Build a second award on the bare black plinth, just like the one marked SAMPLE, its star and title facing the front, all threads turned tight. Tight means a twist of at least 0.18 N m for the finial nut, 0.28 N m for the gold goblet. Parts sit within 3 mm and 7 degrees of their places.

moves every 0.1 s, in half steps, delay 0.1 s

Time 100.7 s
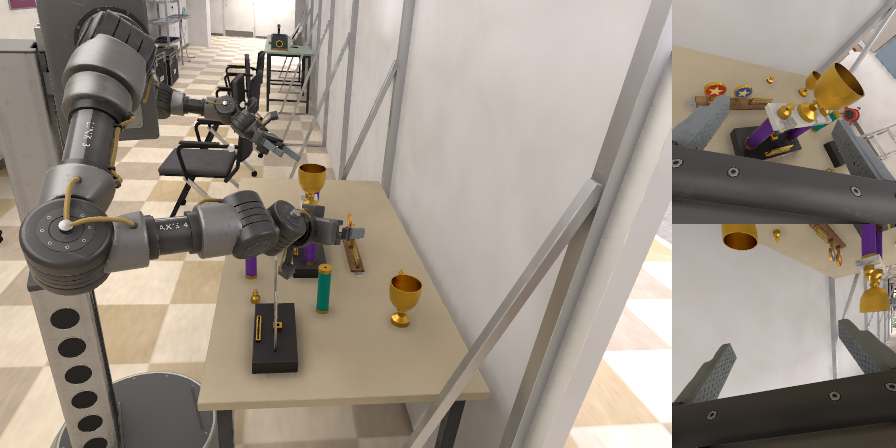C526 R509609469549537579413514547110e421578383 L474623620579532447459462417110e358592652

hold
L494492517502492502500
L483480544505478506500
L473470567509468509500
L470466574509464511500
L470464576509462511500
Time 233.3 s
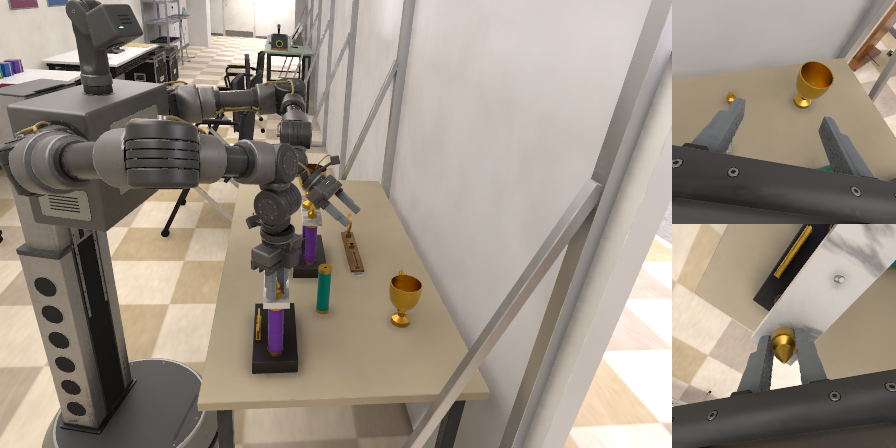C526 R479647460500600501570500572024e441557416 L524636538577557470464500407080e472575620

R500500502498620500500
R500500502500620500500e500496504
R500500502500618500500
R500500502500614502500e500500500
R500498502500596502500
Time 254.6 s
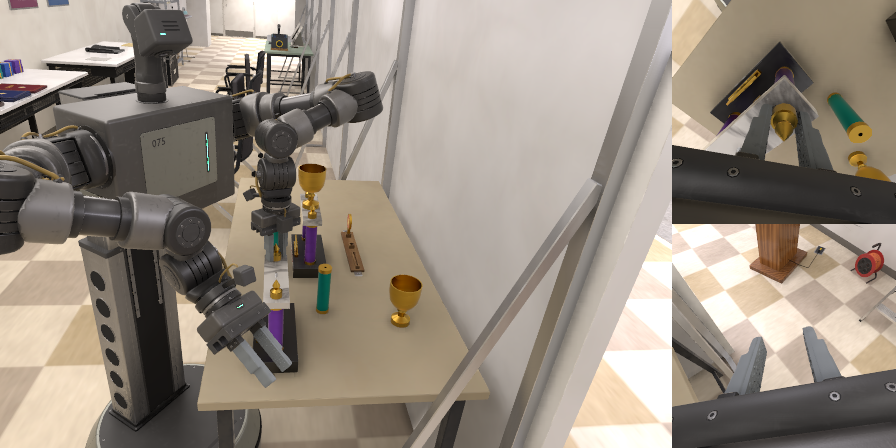C526 R488630385569557455459478411040e403560374 L475646497501600499565500576026e519553531

L500500500500388502500
L500498500500388502500
L498498500500388500500
L500498500498388500500
L500498500498388500500
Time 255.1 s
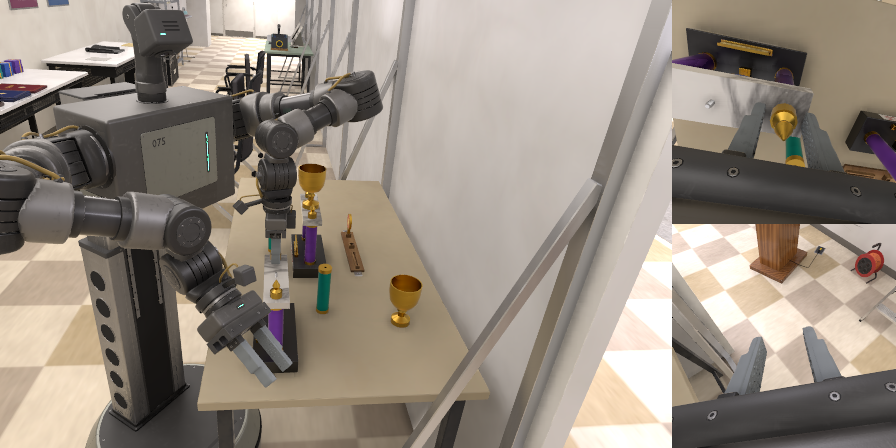C526 R488630385569557455459478411040e403560374 L475647497501600500474500596040e519553531

L500500500500390500500e498496498
L498500502500390500500
L500500500500388500500
L500498500498388500500
L500500500498388500500e498494500
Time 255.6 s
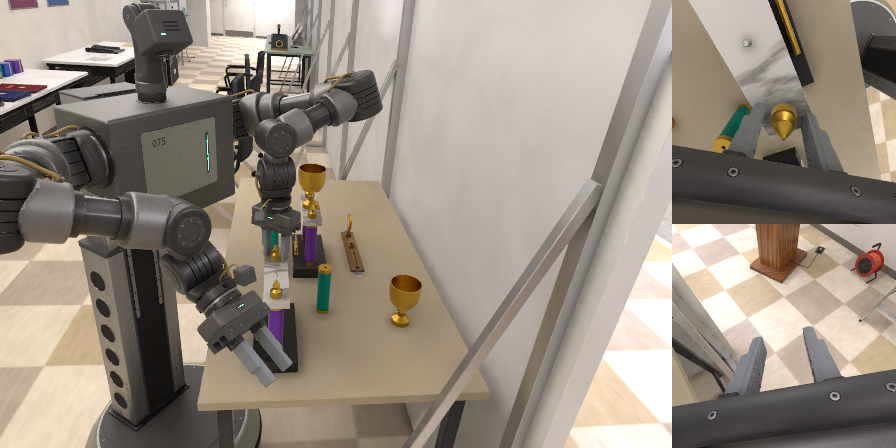C526 R488630385569557455459478411040e403560374 L475646497501600500403501523040e519553531

L500500502500388500500
L500500500500388500500
L498500500500388500500
L500500500498388500500
L500500500498388500500e502500502
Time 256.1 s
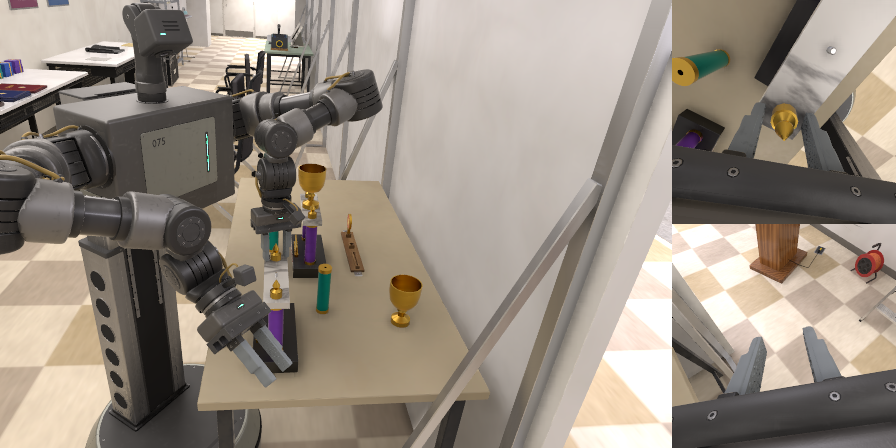C526 R488630384569557455459478411040e403560374 L475646497501600500426500433040e519553531

L500500500498388500500
L500500500500388500500
L500500500500390500500e498496498
L500500500500388500500
L500500500500388500500
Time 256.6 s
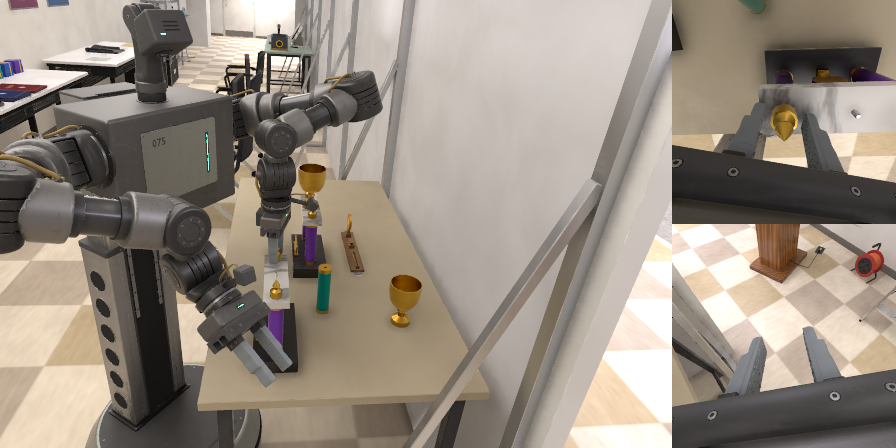C526 R488630385569557455459478411040e403560374 L475646497501600500505500400040e519552531

L500500502498388502500e498500502
L500500502498388500500
L500498502498388500500
L498498500500388500500
L500500500500396502500
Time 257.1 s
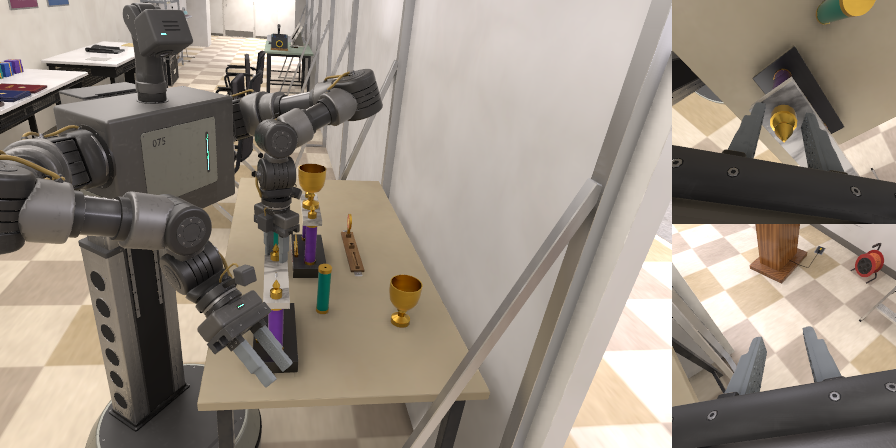C526 R488630385569557455459478411040e403560374 L475646497501600499586499448040e519552531

L500500500500432502500
L500500500500472500500
hold
L500500500500500500500
hold
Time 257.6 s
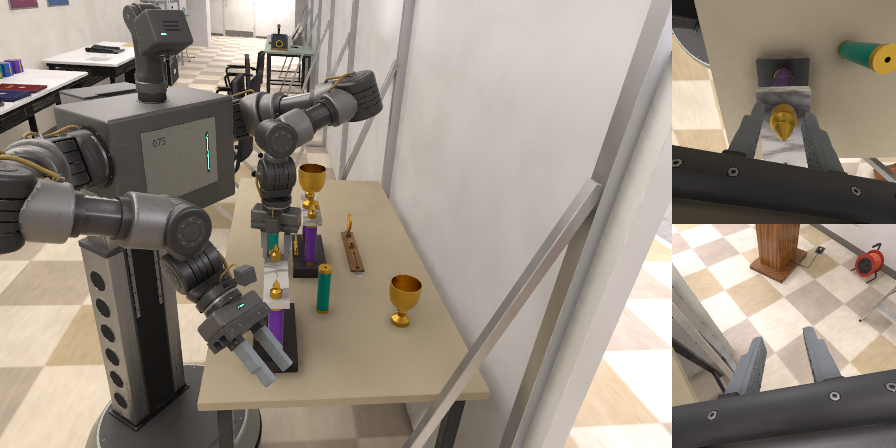C526 R488630385569557455459478411040e403560374 L475646497501600500599499486040e519552531

L500500500500500500460
hold
hold
hold
hold
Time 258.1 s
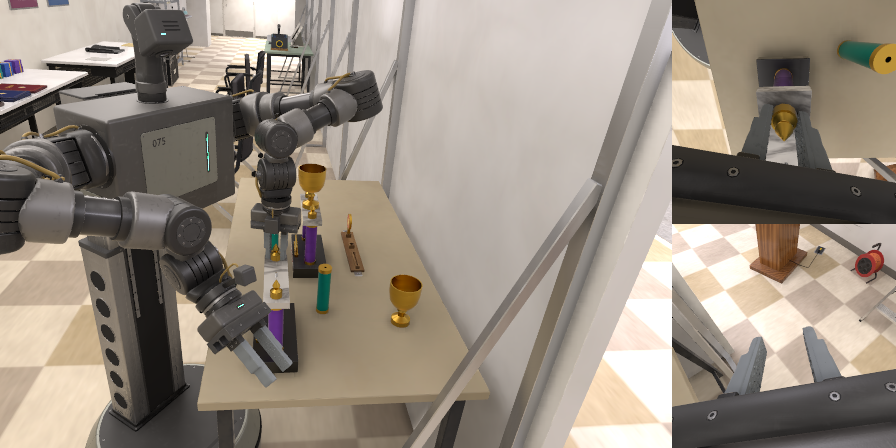C526 R488630385569557455459478411040e403560374 L475646497501600500599499486025e519553531

hold
L500500500500524500500e498492500
L500500500500566500500
L500500500500598500500
L500500500500610500500
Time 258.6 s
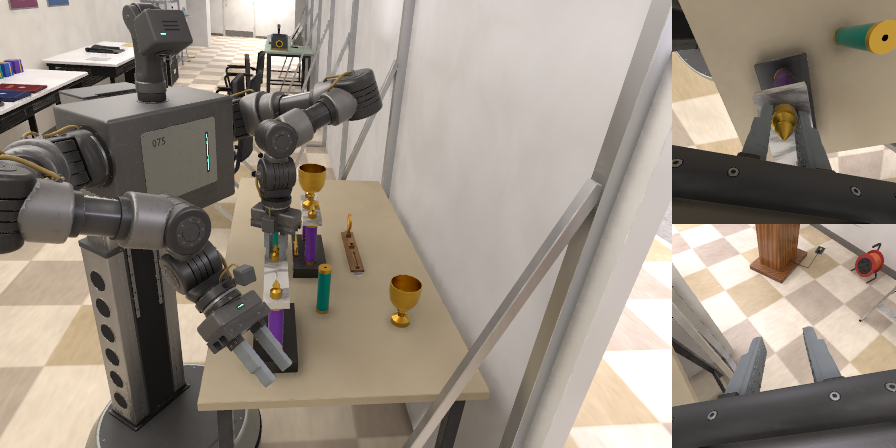C526 R488630385569557455459478411040e403560374 L475646497500600500587500450024e519552531

L500500500500614500500
L500500500500614498500e498496498
L500500500500612498500
L500500500502612498500
L500500502502612500500
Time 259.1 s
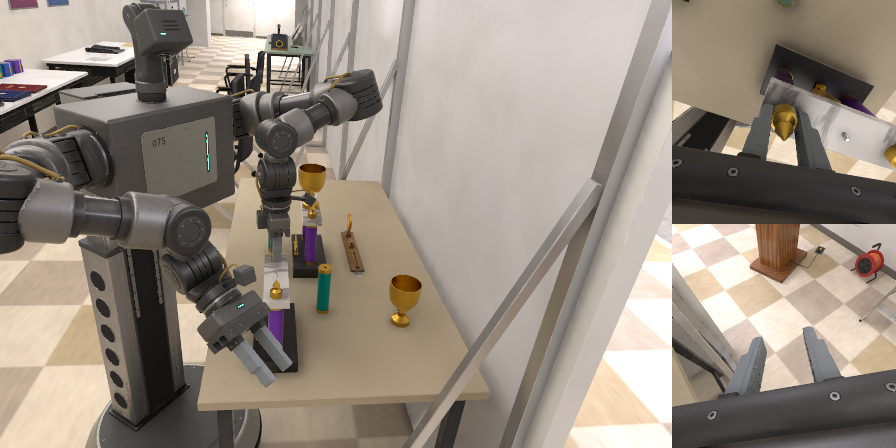C526 R488630385569557455459478411040e403560374 L475646497501600500507500400024e519552531

L500500502500614500500e498498500
L500500502500612500500
L500500502502612500500
L500500502502612500500
L500500502500612500500
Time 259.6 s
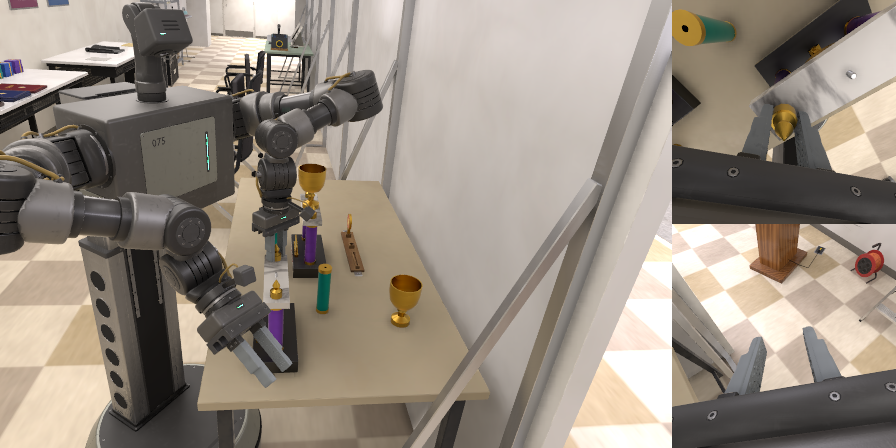C526 R488630384569557455459478411040e403560374 L475646497500600500421500439024e519553531

L500500502500614498500e496496498
L500500502500614498500
L500500502502614498500
L500500502502612498500
L500500502502612498500
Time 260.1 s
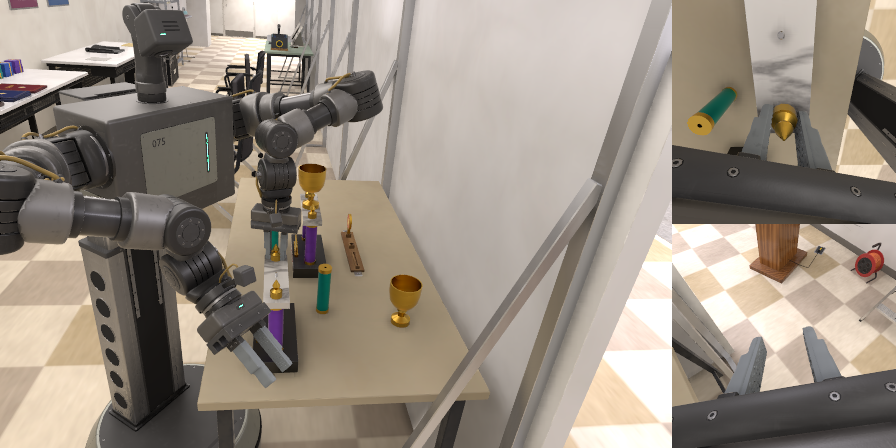C526 R488630384569557455459478411040e403560374 L475646497500600500406500533024e519553531

L500500502500612500500e498496500
L500500502500614500500
L500500502502614498500
L500500502502612498500
L500500502500612500500
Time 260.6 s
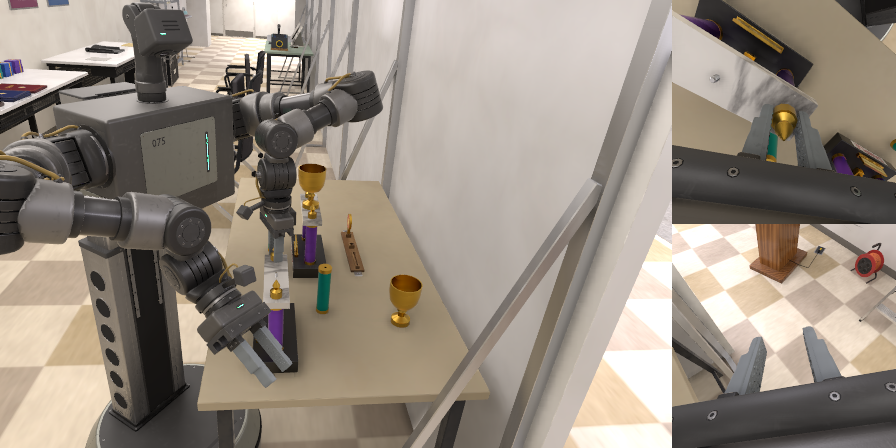C526 R488630384569557455459478411040e403560374 L475647497501600500475500597024e519553531

L500500502500612500500e500498502
L500500502502612500500
L500500502502612500500
L500500502500614498500
L500500502500590498500
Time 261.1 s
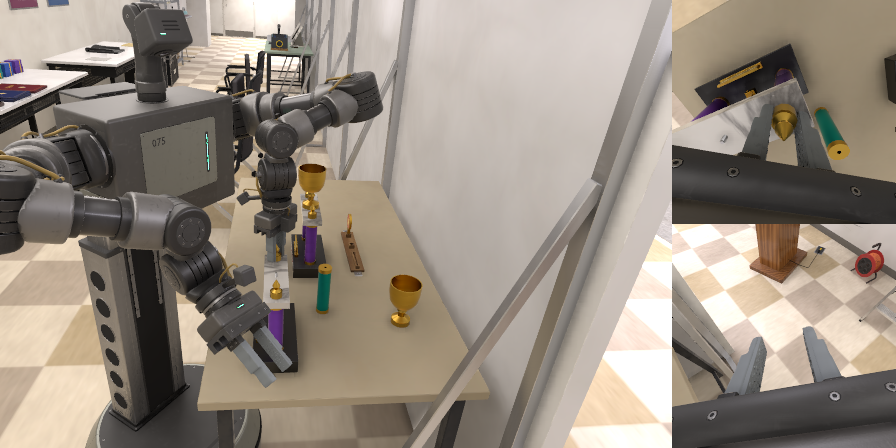C526 R488630384569557455459478411040e403560374 L475647497500600499567500575024e520553531

L500500502502548500500
hold
hold
hold
L500500502500496500516
L500500502500486500500
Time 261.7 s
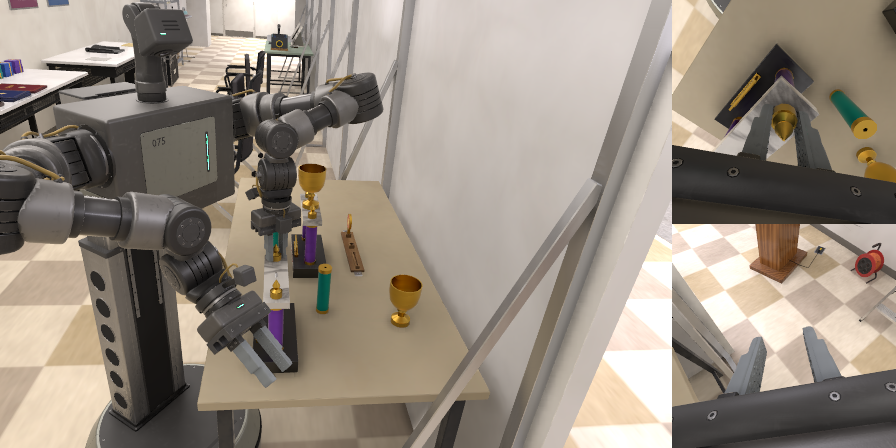C526 R488630384569557455459478411040e403560374 L475647497500600500581500559024e520554531

L500500502500450500500e496494498
L500500500500414500500
L500500498500392500500
L500498498500388500500
L500500500500390500500e498494500
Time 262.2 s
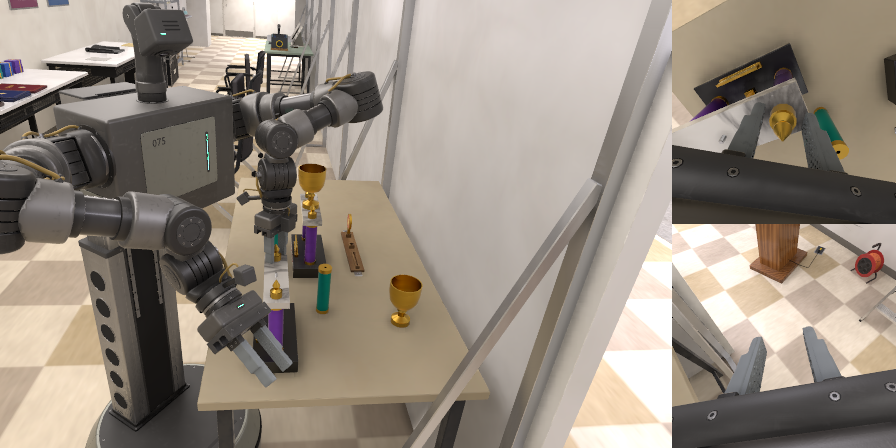C526 R488630385569557455459478411040e403560374 L475647497500600500532500595040e519553531

L500500502500388500500
L500500502498388500500
L500498500498388500500
L500500500498388500500
L500500500500390500500e500498498
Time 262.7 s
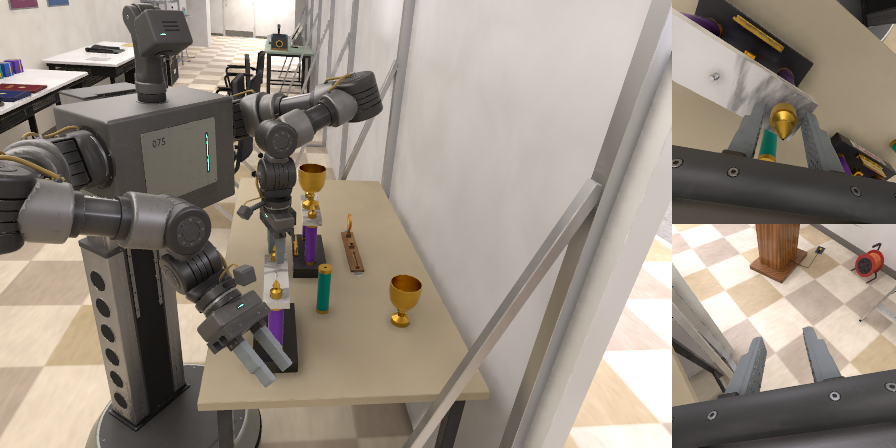C526 R488630385569557455459478411040e403560375 L475647497501600500440501580040e519553531

L500500500500388500500
L500500500500388500500e498494498
L498500500498388500500
L500500500498388500500
L500500500500388500500
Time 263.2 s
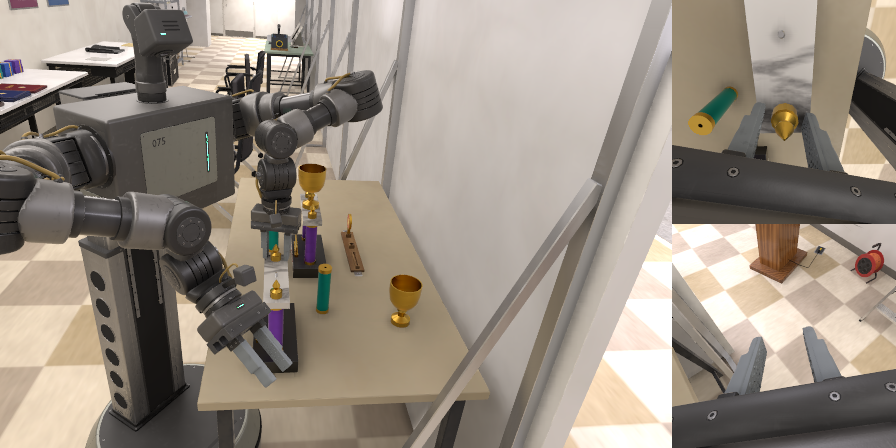C526 R488630385569557455459478411040e403560374 L475647497501600500400501495040e519553531

L500500500500390500500e498496498
L498498500500388500500
L500498500498388500500
L500500500498390500500
L500500502500388500500e500498500
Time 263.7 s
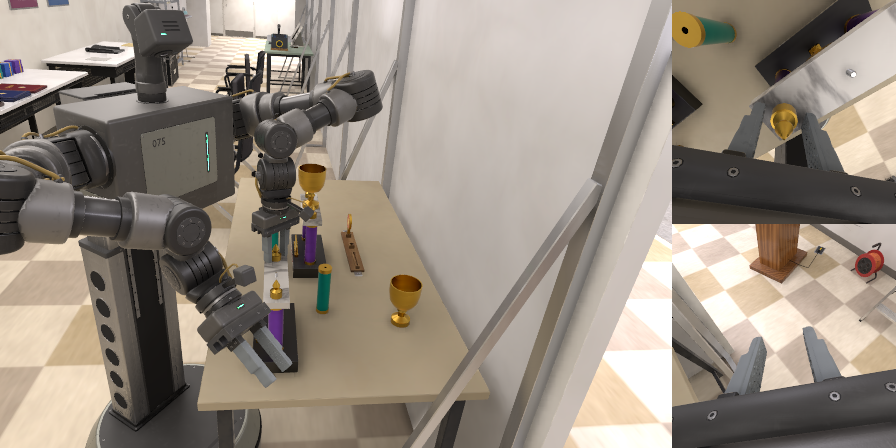C526 R488630384569557455459478411040e403560374 L475646497501600500448500415040e519553531

L500500500500388500500
L500500500500388500500
L500500500498388500500e500496502
L500500500498388500500
L500500500500388500500
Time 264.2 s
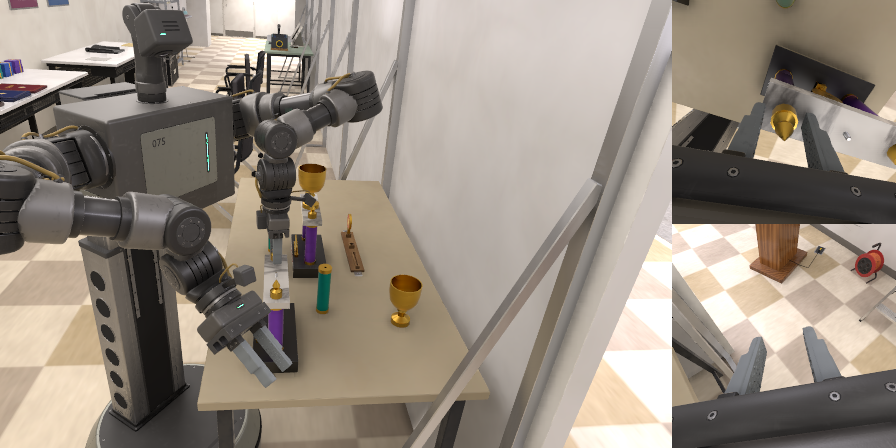C526 R488630384569557455459478411040e403560374 L475647497501600499542499409040e519552531

L498500500500390502500
L500500500498390502500e498498502
L500500500498394500500
L500500502500432500500
L498500502500472500500
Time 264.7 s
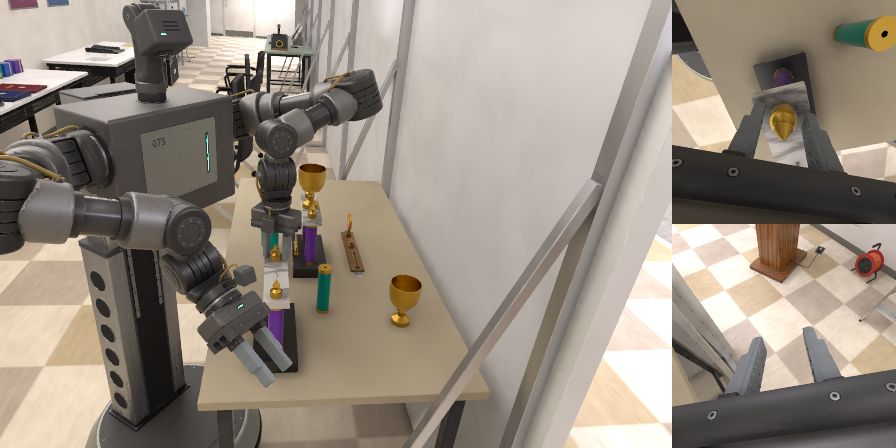C526 R488630385569557455459478411040e403560374 L475647497501600499598499480040e519552531

L500500500
hold
hold
L500500500500500500460
hold
hold
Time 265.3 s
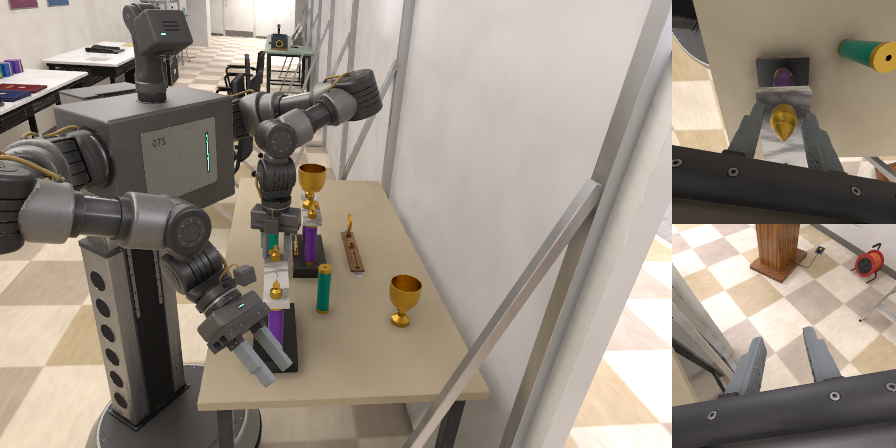C526 R488630385569557455459478411040e403560374 L475647497501600499599499485035e519552531

hold
hold
hold
L500498502500524500500
L500500502500566500500
L500500502502598500500
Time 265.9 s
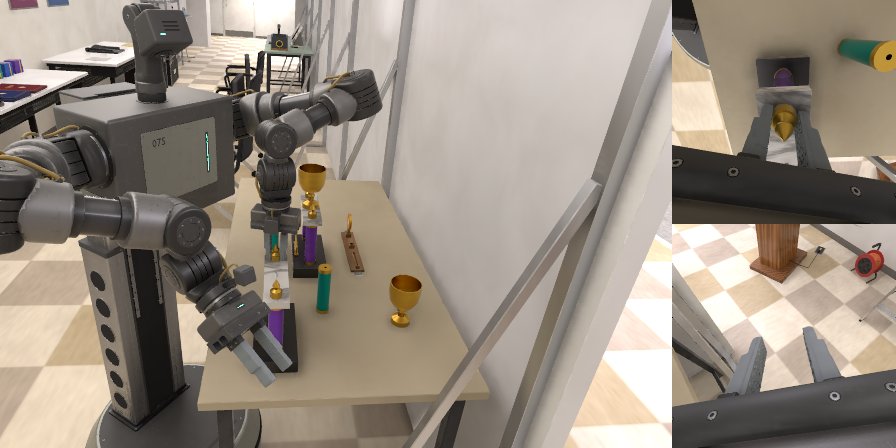C526 R488630384569557455459478411040e403560374 L475647497501600499597499474024e519552531

L500498502502610500500e498498498
L500498502502612500500
L500500502502614500500
L500500502502612498500
L500500502500612498500e498496498
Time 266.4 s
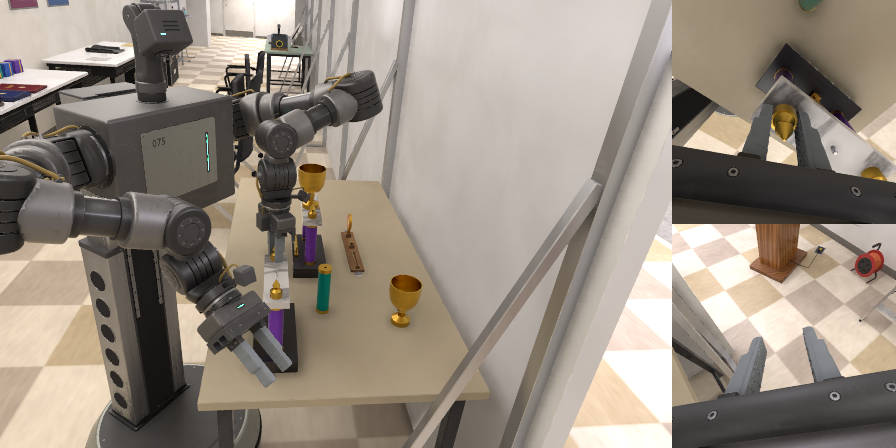C526 R488630384569557455459478411040e403560374 L475647497500600500534500406024e519553531

L500500502500612500500
L500500502502612500500
L500500502502612498500
L500500502500612498500e496494498
L500500502500614500500
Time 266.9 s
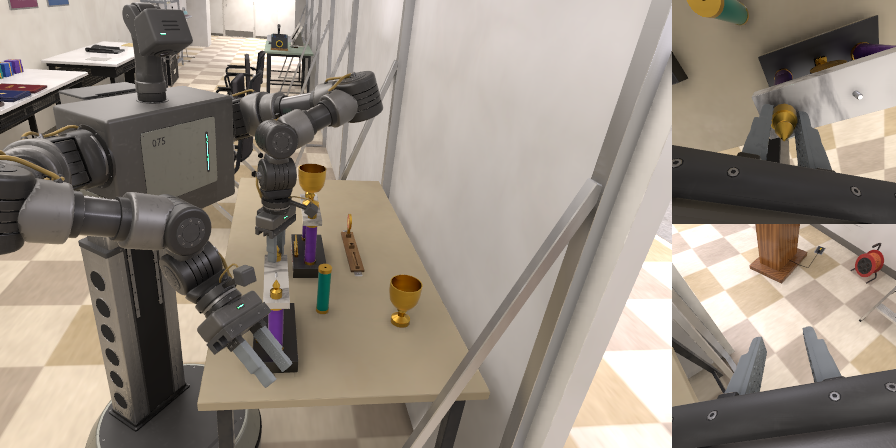C526 R488630384569557455459478411040e403560374 L475647497500600500441500419024e519553531

L500500502502614500500
L500500502502612498500
L500500502502612498500
L500500502502612498500e500496498
L500500502500612500500
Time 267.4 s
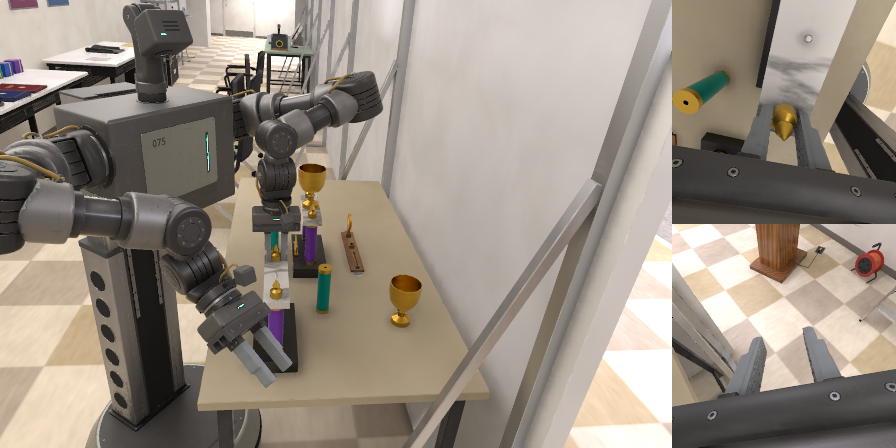C526 R488630384569557455459478411040e403560374 L475647497500600500400500505024e519553531

L500500502500612500500
L500500502502612498500
L500500502502612498500e498494496
L500500502500612498500
L500500502500612500500
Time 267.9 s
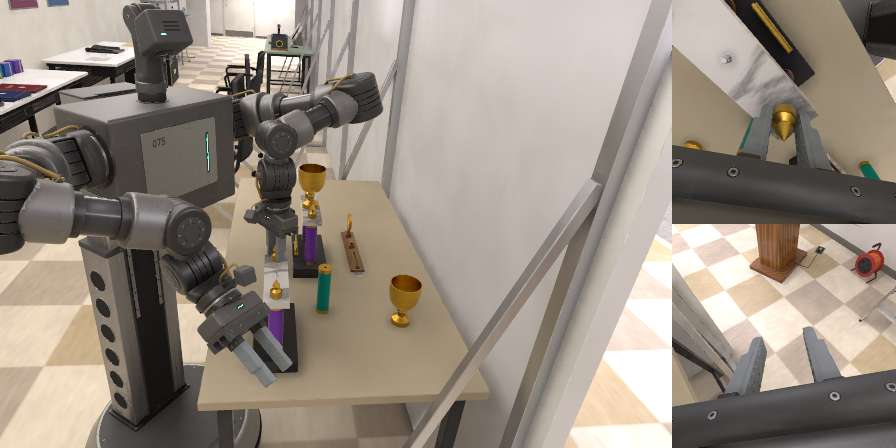C526 R488630384569557455459478411040e403560374 L475647497500600500448501585024e519553531

L500500502502614500500
L500500502502614500500e498496498
L500500502502612498500
L500500502502612498500
L500500502502612500500
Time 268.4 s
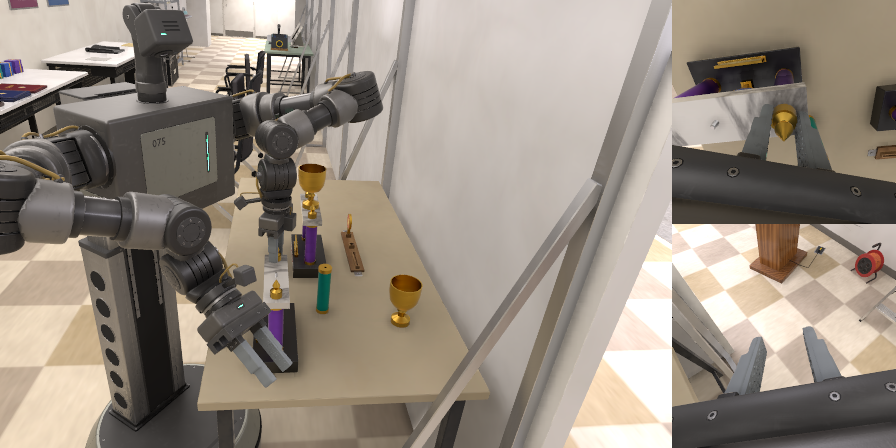C526 R488630384569557455459478411040e403560374 L475647497501600499543500591024e519553531

L500500502502590500500
L500500502500548500500
hold
hold
L500500502500496500516
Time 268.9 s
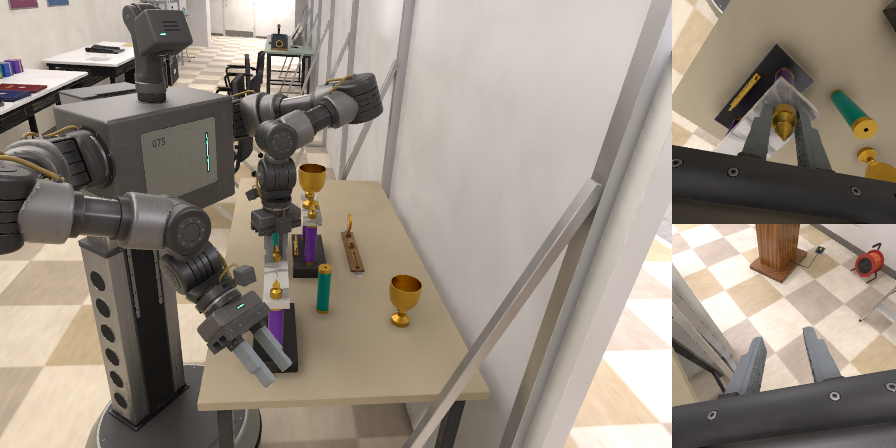C526 R488630384569557455459478411040e403560374 L475647497500600499581500559024e520554531

L500500502500486500500
L500498500500450500500e496492498
L500498500500414500500
L500500498500392500500
L500500500500388500500
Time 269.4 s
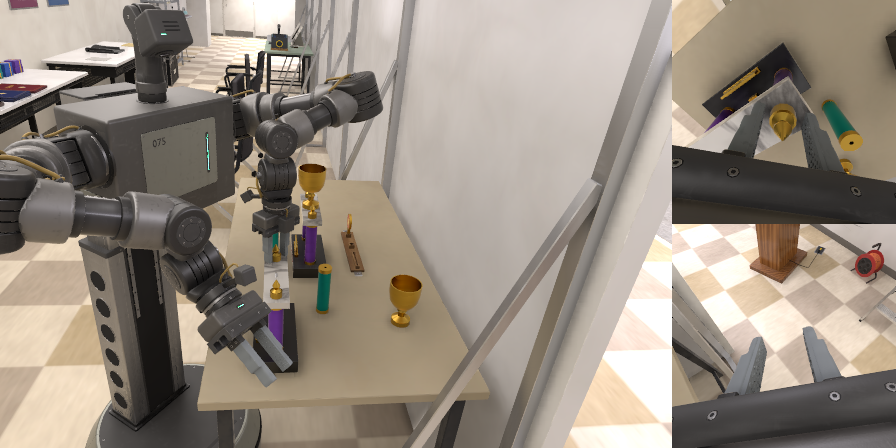C526 R488630385569557455459478411040e403560375 L475647497501600500542500591040e519553531

L500500500498388500500e498496498
L500500500498388500500
L500500500500390500500
L500500500500390500500
L500498500498388500500
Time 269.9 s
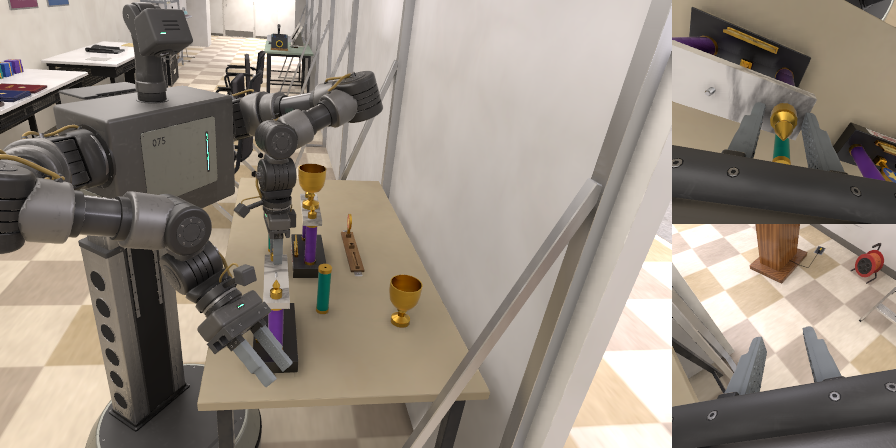C526 R488630385569557455459478411040e403560374 L475647497501600500457500590040e519553531

L498500500498388500500e498496500
L498500500498388500500
L500500500500388500500
L500498500500388500500
L500500500500388500500e500496500
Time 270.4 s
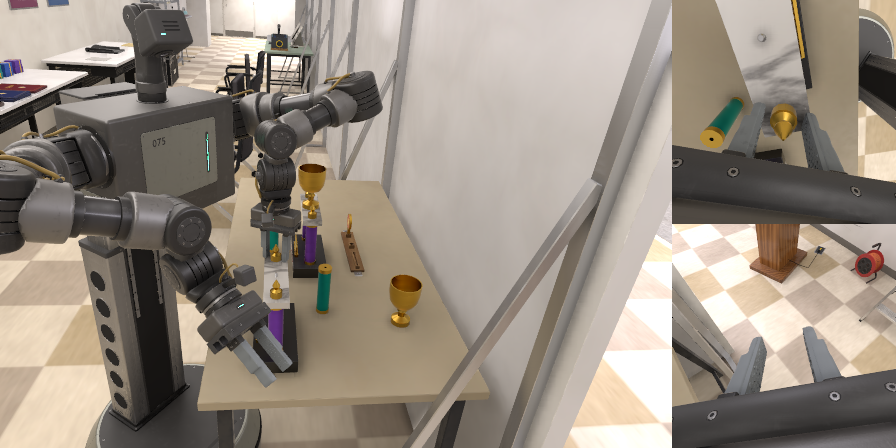C526 R488630385569557455459478411040e403560374 L475647497501600500401501515040e519553531

L500500502498390500500
L500500502498388500500
L500500500498388500500
L500500500500388500500e498494498
L500500500500388500500
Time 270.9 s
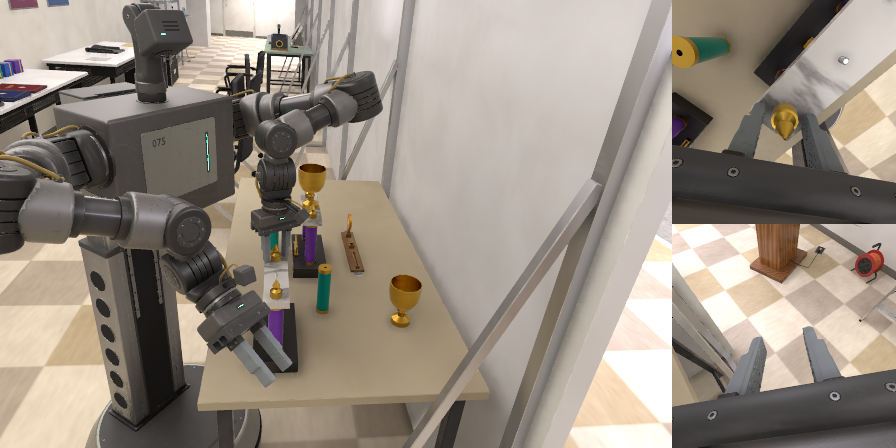C526 R488630385569557455459478411040e403560374 L475647497501600499432500426040e519553531

L500498500500390500500
L500500500498390500500
L500500500498388500500
L500500500500388502500e500496502
L500500500500388502500
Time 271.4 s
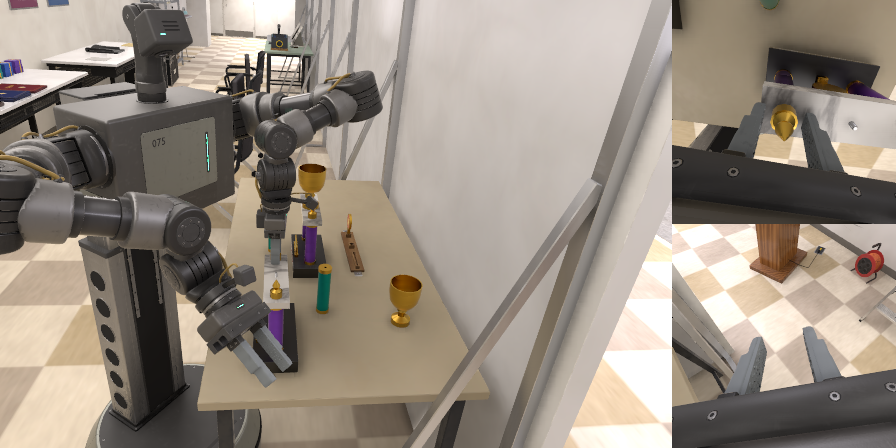C526 R488630385569557455459478411040e403560374 L475647497501600499523499403040e519553531

L500500500500388500500
L498500502500390500500
L500500500500390500500
L500500500498396500500e498496500
L500500500498432500500
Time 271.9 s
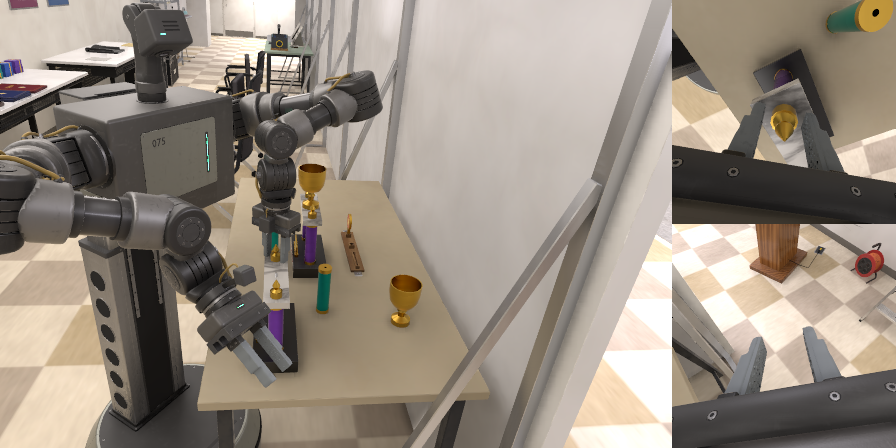C526 R488630385569557455459478411040e403560374 L475647497501600500593499464040e519553531

L500498500500472500500
hold
hold
hold
L500500502500500500460
hold
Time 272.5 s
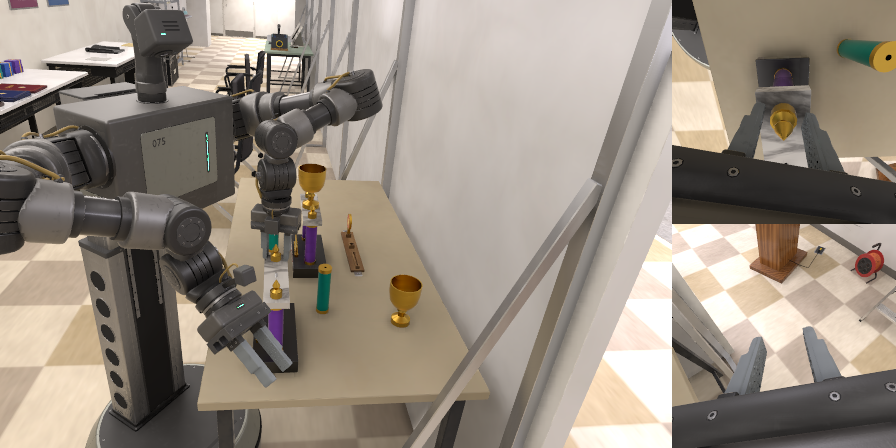C526 R488630385569557455459478411040e403560374 L475647497501600500599499484040e519552531

hold
hold
L500500500
hold
L500500500500524500500
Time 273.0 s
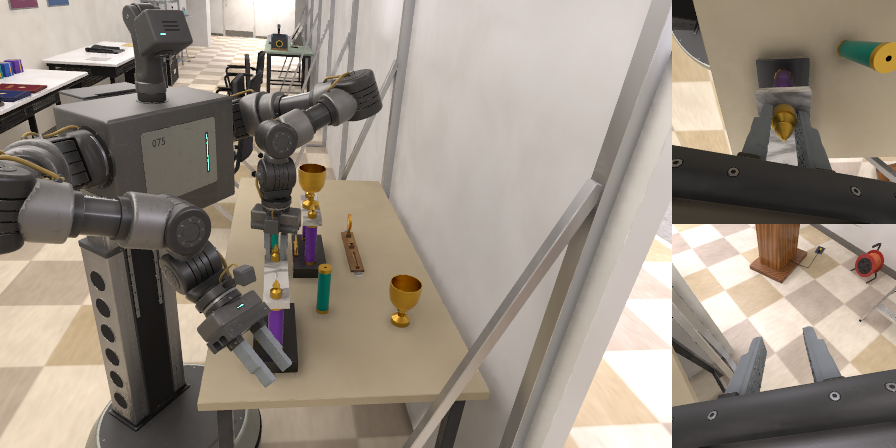C526 R488630385569557455459478411040e403560374 L475647497501600500599499485024e519552531

L500500500500566500500
L500500500500598500500
L500500500500610500500
L500500500500612500500e498496500
L500500500500612500500
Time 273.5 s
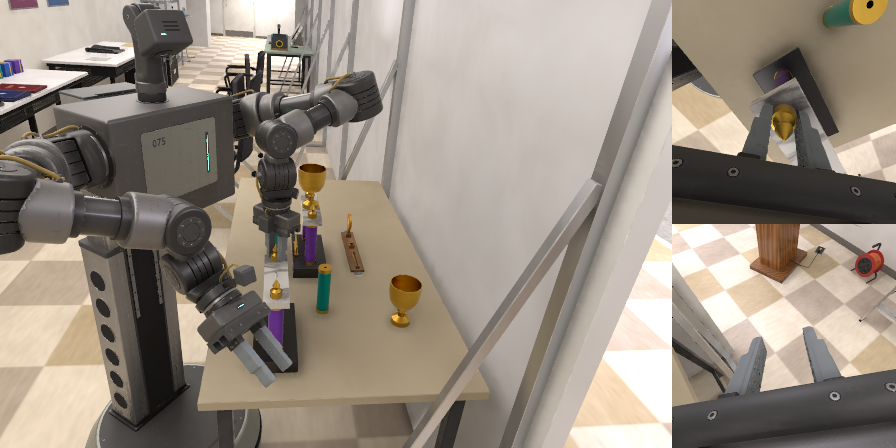C526 R488630385569557455459478411040e403560374 L475647497500600500568499426024e519553531

L500500500502612498500
L500500500502612498500
L498500500500612500500
L498500500500612500500e500498500
L498500502500612500500
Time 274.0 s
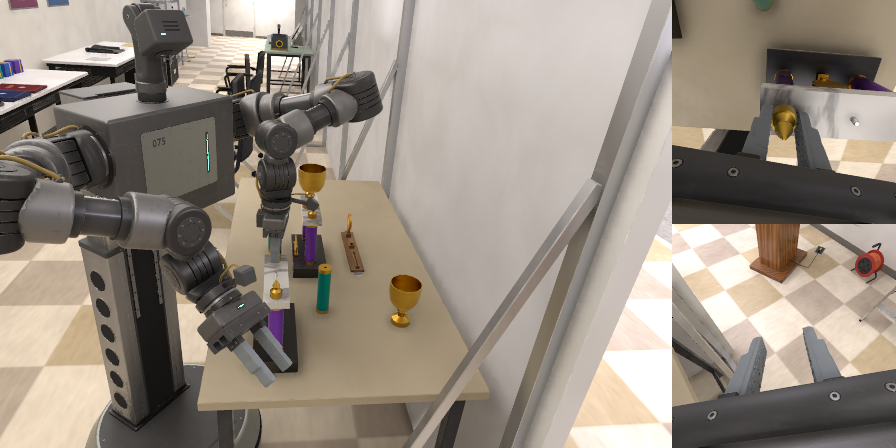C526 R488630385569557455459478411040e403560374 L475647497501600500476500403024e519553531

L498500502502612500500
L500500502502614500500
L500500502502614500500e498498498
L500500502500612498500
L500500502500612498500
